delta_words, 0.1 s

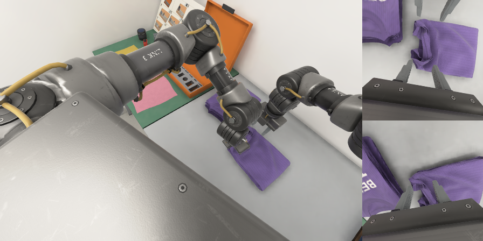R 353 631 344, 1 100 0, 54 -1 -84, 50. L 234 627 269, 36 91 21, 50 0 -87, 50. Base. Camera 716, 0 86 52, 100 0 0

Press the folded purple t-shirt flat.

R right 1 near 10 cw 1 L right 1 down 1 near 10 cw 1 B506500513
